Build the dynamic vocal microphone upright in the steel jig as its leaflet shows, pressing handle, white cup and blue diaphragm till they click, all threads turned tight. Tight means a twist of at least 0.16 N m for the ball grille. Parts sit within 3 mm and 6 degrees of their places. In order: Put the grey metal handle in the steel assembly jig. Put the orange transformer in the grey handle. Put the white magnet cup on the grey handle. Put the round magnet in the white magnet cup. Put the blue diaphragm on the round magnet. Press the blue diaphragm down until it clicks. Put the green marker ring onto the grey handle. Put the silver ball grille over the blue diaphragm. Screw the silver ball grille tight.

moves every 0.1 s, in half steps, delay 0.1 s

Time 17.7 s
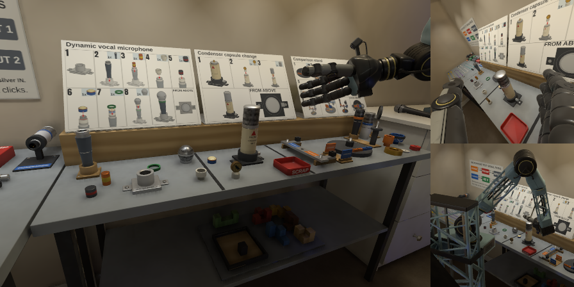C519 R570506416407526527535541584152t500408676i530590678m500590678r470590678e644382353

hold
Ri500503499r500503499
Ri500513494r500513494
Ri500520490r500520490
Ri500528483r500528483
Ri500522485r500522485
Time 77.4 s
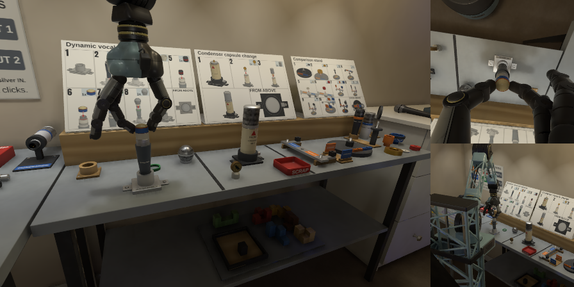C519 R457530374500600501411501454022t500476675i530596676m500521676r470595676e529381331

hold
hold
R501506497499500498500
R501498497
hold
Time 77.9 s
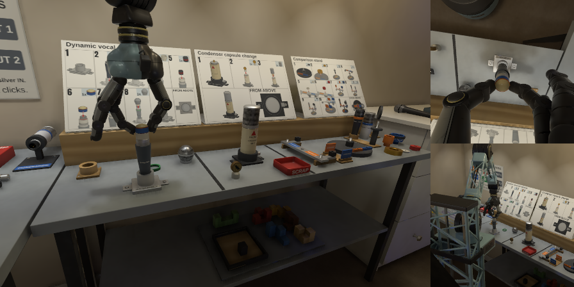C519 R457531375500600501411501454021t500476675i530595676m500521676r470595676e528381331

hold
hold
R503500497t500519493m500472488
R503498497t500506498m500490497
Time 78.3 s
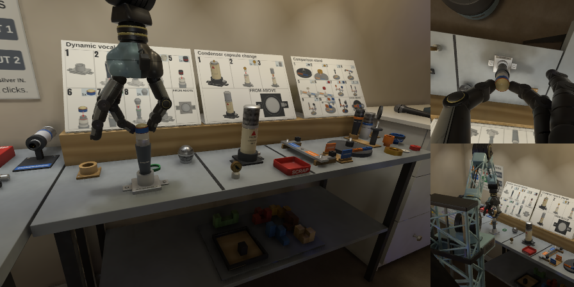C519 R457530374501600501411501454021t500476675i530595676m500521676r470595676e529381331

R503494497499500503500t500499500m500499500
R502490495498500505500t500502500i500529481m500496500r500529482
R503490497t500513496i500524485m500481493r500524486
R503494497t500523491i500511493m500467485r500512494
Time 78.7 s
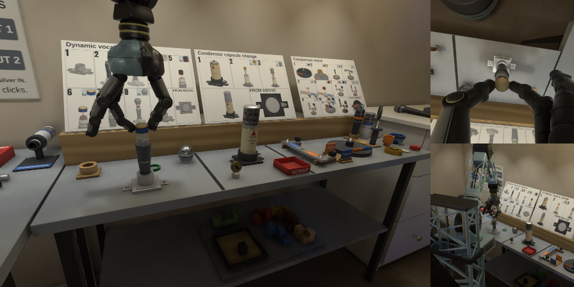C519 R457529374499600500411499454025t500474675i530609669m500523678r470609668e530380331

Rt500520492i500492505m500471487r500492505
Rt500515495i500492505m500478491r500492506
R500504500t500517494i500492505m500474489r500492505
R500510500t500519492i500492505m500470486r500492505
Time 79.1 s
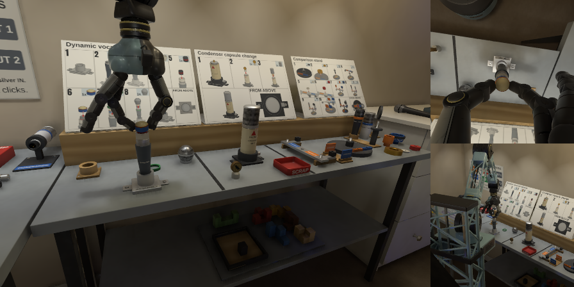C519 R457529374498600500411498454022t500476675i530609669m500522677r470609669e531380331

R500512500t500522491i500492505m500466484
R501512497t500525490i500492504m500463482r500494504
R503514497t500524490i500492504r500496502
R503516497
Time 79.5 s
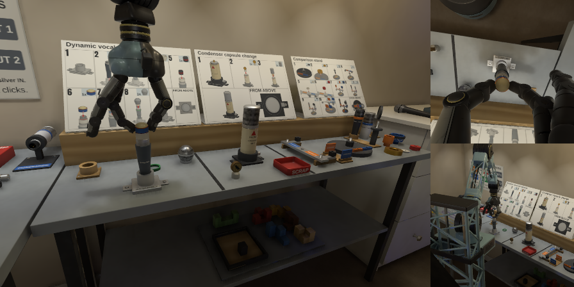C519 R457530374498600500411498454022t500476675i530599674m500521677r470602674e530380332

R503516497r500499500
R502510495r500498500
hold
Ri500499500r500496502
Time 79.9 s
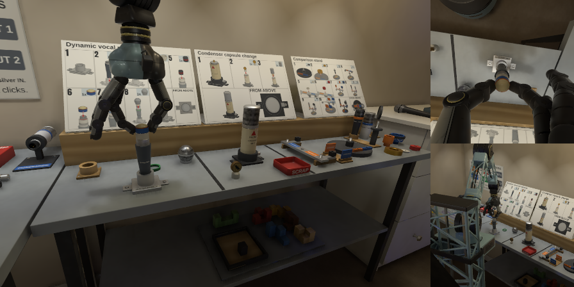C519 R457531374498600500411498454022t500476675i530595676m500521677r470598675e530381332

hold
hold
R501504497499500498500
R501500497t500518493m500472488
R501500497t500506498m500490497
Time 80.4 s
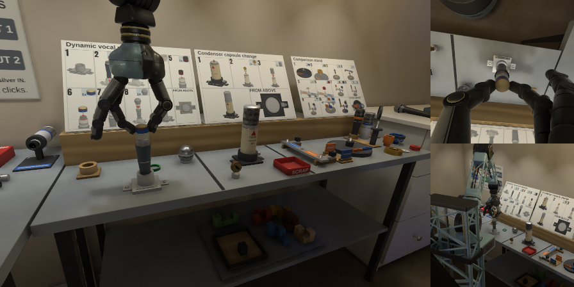C519 R457530374498600500411498454022t500476675i530594676m500521677r470595676e530381332

Rt500499500m500499500r500501500
Rm500501500
hold
Rt500500499
